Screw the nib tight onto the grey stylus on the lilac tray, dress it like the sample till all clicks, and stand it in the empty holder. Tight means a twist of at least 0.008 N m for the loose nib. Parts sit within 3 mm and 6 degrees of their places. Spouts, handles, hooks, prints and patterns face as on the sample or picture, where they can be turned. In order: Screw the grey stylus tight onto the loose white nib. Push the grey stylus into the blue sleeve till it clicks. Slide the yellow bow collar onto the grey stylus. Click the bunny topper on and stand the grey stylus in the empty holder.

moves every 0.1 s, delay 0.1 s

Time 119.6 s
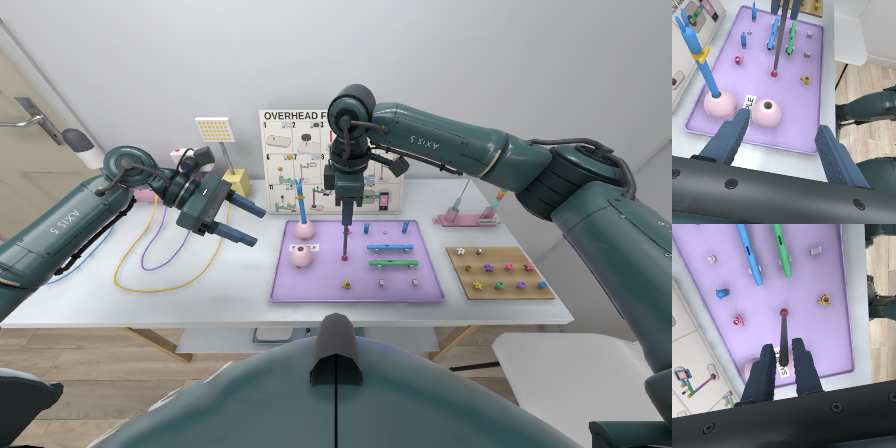C546 R504584335500600500497500400018e573543309 L459583327577564501501500400070e379571266 E500546

hold
R500500500500486500500
R500500500500471500500
R500499500500459500500
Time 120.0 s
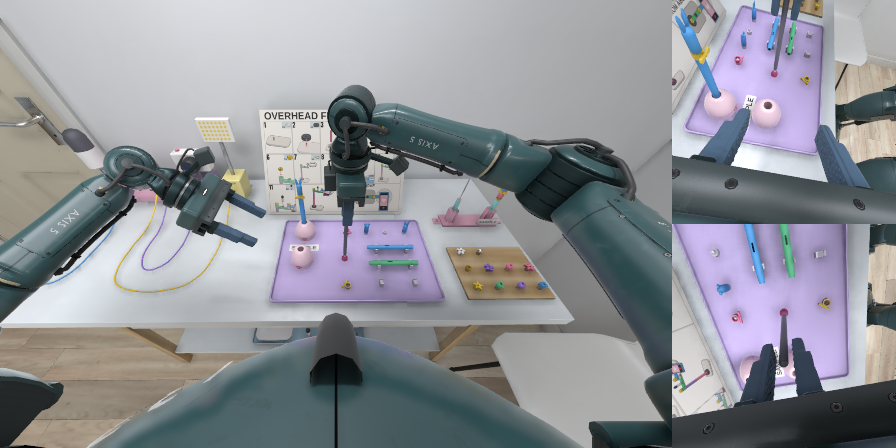C546 R504585335500600500511500401018e573543309 L459583327577564501501500400070e379571266 E500546

R500499501500450500500
R500500501500446500500
R500500500501445500500
R500500500501444500500
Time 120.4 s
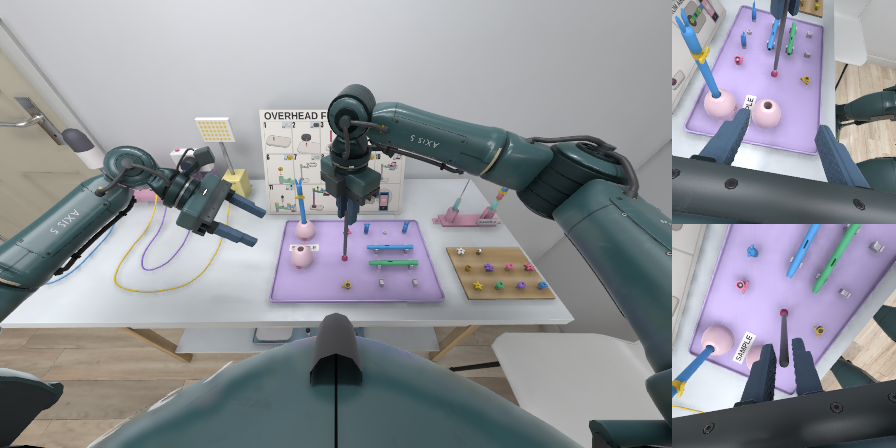C546 R504585335500600500575500434018e573542309 L459583327577564501501500400070e379571266 E500546

R500500500500445500500
R499500500500445500500
R499500500500444500500
R500500500500445500500
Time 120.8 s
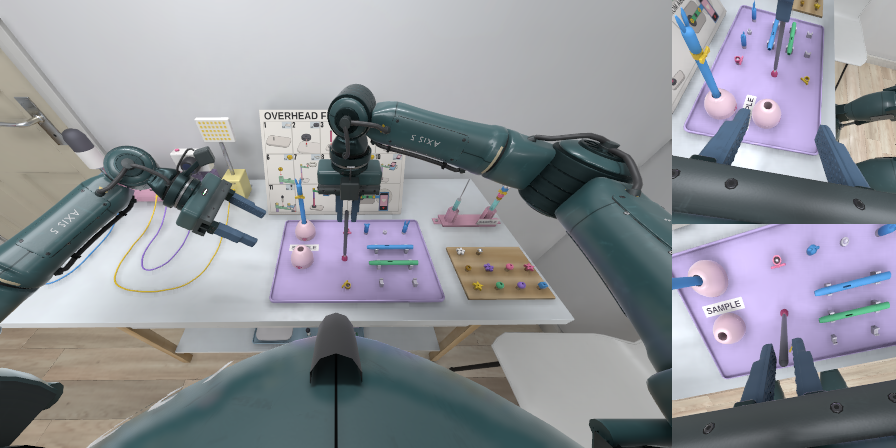C546 R504584335500600500599500510018e574541309 L459583327577564501501500400070e379571266 E500546

R500500500500445500500
R500500500501444500500
R500500500501445500500
R500500500500445500500
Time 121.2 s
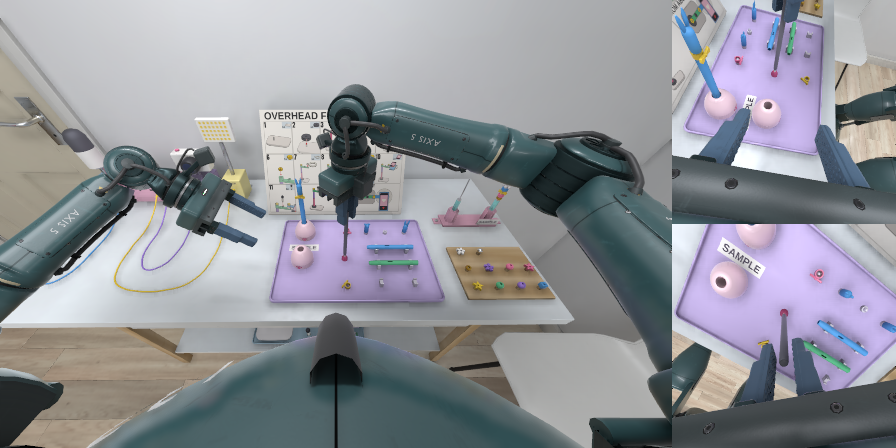C546 R504584335500600500560500580018e574540309 L459583327577564501501500400070e379571266 E500546

R500500500500445500500
R500500499500445500500
R500500499500445500500
R500500500500444500500
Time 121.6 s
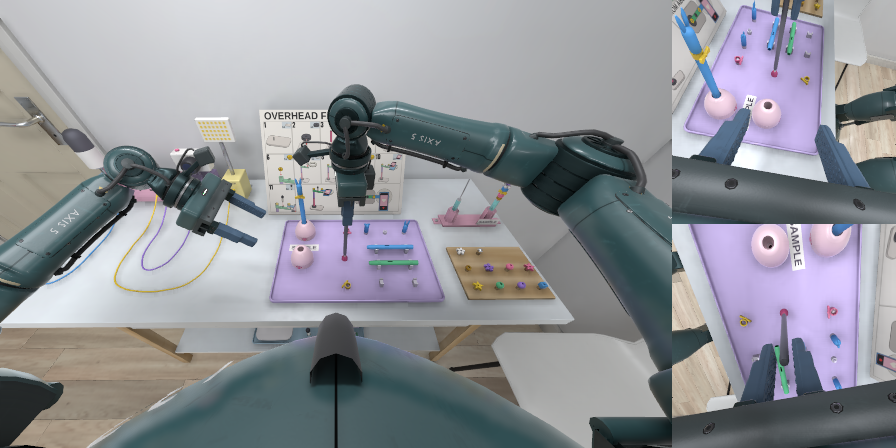C546 R504584335500600500482500598018e574540309 L459583327577564501501500400070e379571266 E500546

R500500500501445500500
R500500500501445500500
R500500500500445500500
R500500500500445500500
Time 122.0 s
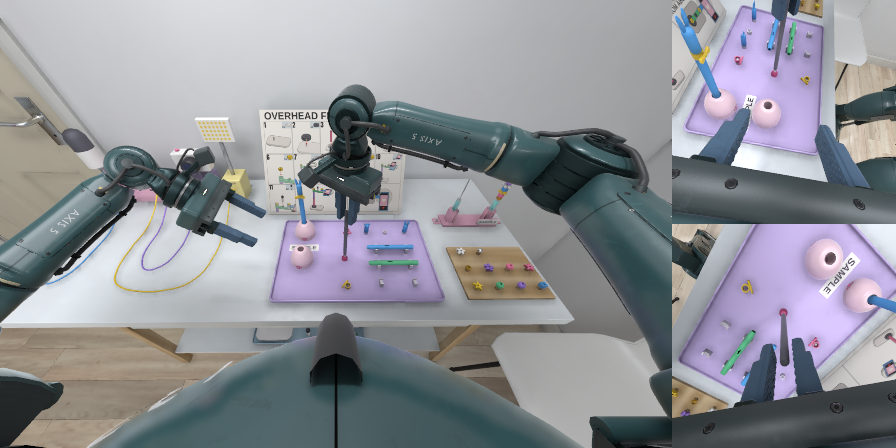C546 R504584335500600500416500554018e574539308 L459583327577564501501500400070e379571266 E500546

R500500499500444500500
R500500499500444499500
R500500500501444499500
R500500500501445500500
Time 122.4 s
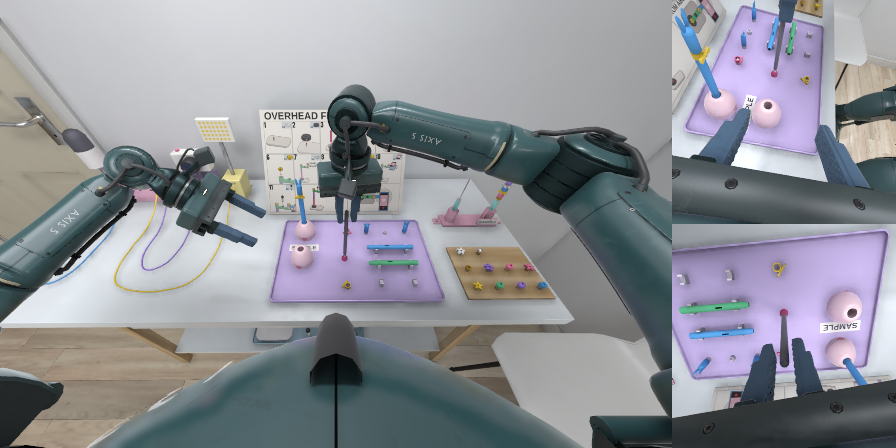C546 R504584335500600500403500475018e574539309 L459583327577564501501500400070e379571266 E500546

R501500500500448500500
R501500500500459500500
R500500501500473500500
R500500500500486500500
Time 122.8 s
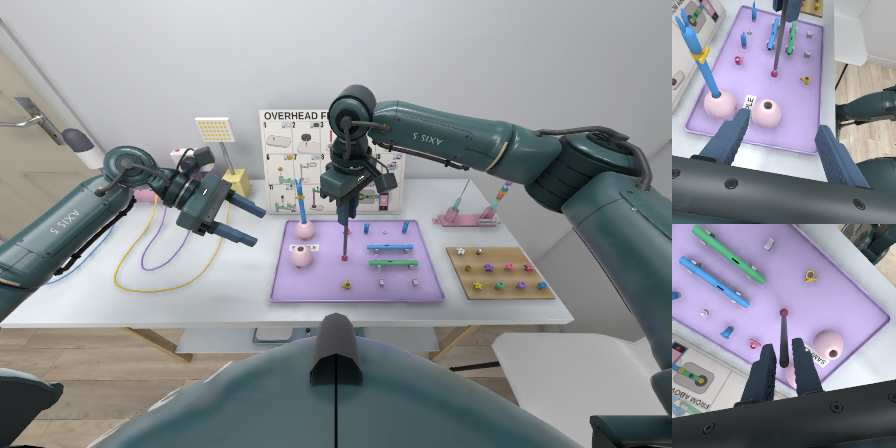C546 R504584335500600500441500420018e574539308 L459583327577564501501500400070e379571266 E500546

R500500500500495500500
hold
R500500500500500500482
hold
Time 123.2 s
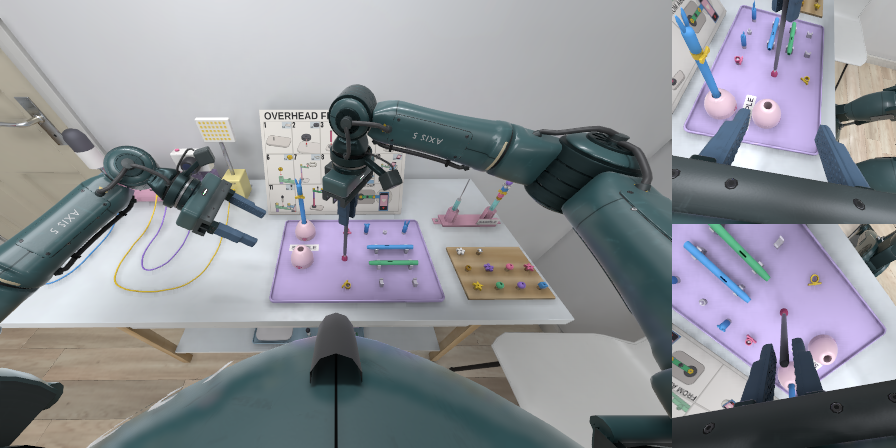C546 R504584335500600500447500415018e574539308 L459583327577564501501500400070e379571266 E500546

hold
hold
R500500500500503500500
R500500500500513500500
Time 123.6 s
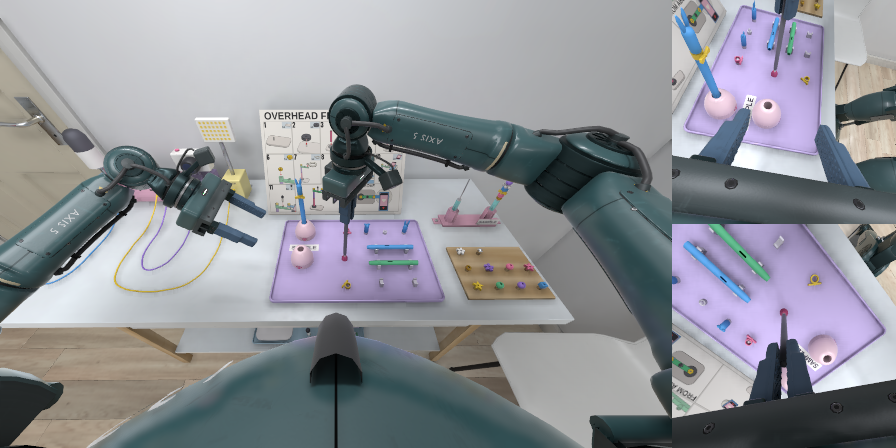C546 R504584335500600500447500415007e574539308 L459583327577564501501500400070e379571266 E500546

R500500500500526500500
R500500500500539500500
R500500500500548500500
R499500500500552500500
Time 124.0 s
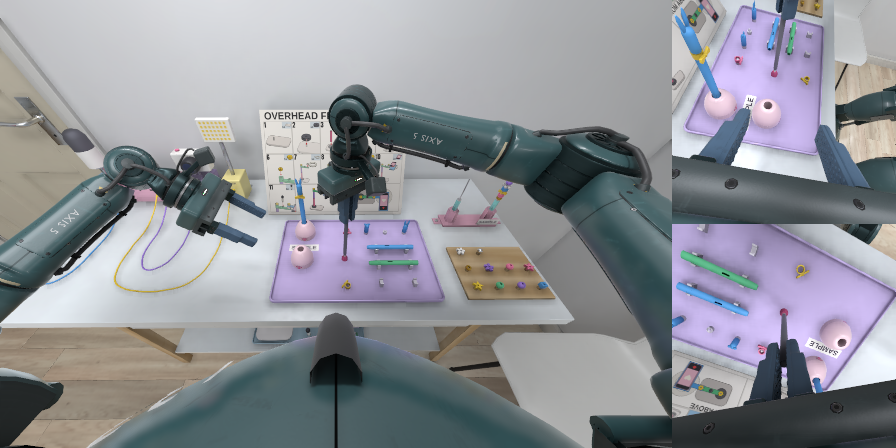C546 R504584335500600500415500447007e574539308 L459583327577564501501500400070e379571266 E500546

R499500500499553500500
R500500500499553500500
R500500500500553501500
R500500500500553500500
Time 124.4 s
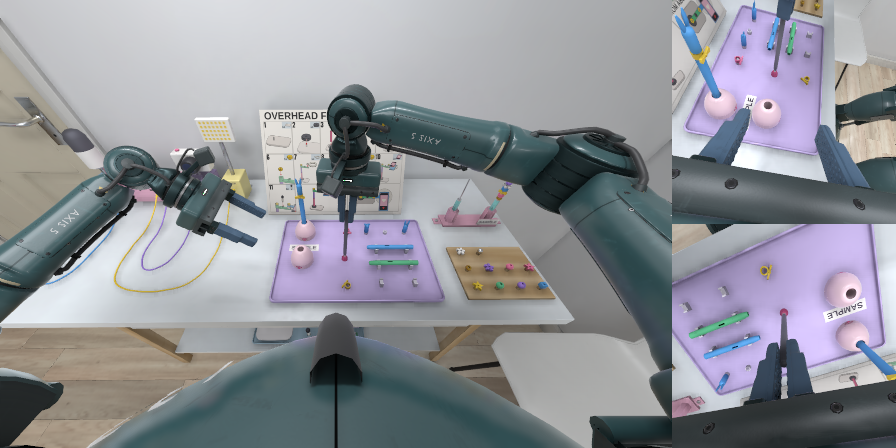C546 R504584335500600500402500522007e574539309 L459584327577564501501500400070e379571266 E500546

R499500500500553500500
R500500500500552500500
R500500500500553501500
R500500501500553501500
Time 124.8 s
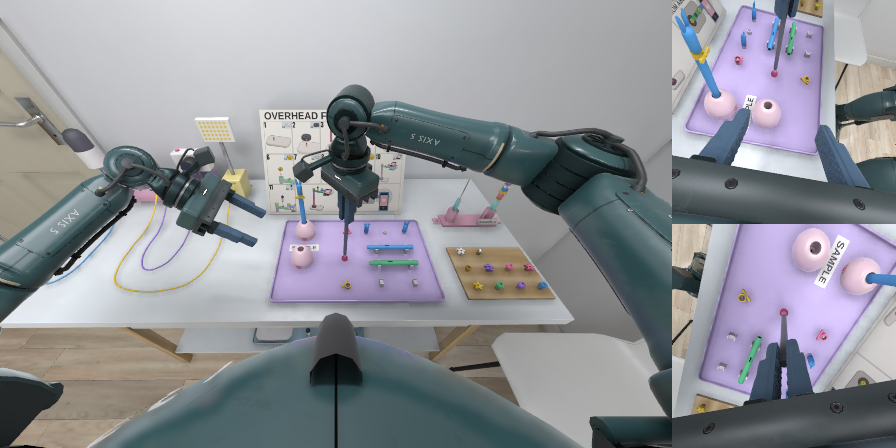C546 R504584335500600500446500584007e574539309 L459583327577564501501500400070e379571266 E500546

R500500501500553500500
R500500501500552500500
R500500500500553500500
R500500500500553500500
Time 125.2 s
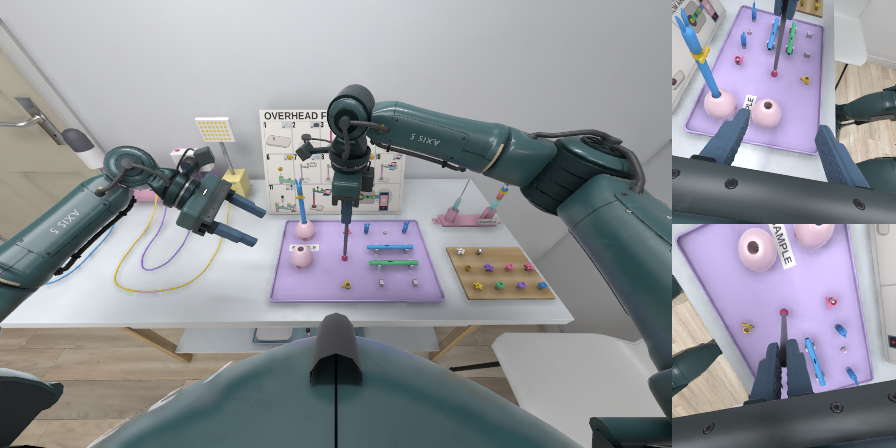C546 R504584335500600500522500598007e574540309 L459583327577564501501500400070e379571266 E500546

R500500500500553500500
R500500500500553500500
R500500500500553501500
R500500500500553501500
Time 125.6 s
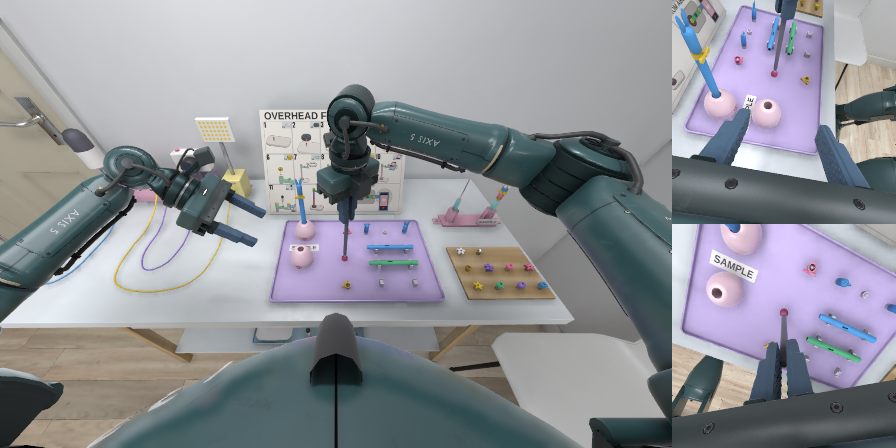C546 R504585335500600500585500553007e573540309 L459583327577564501501500400070e379571266 E500546

R500500501500552500500
R500500501500552500500
R500500500500553500500
R501500500500553500500
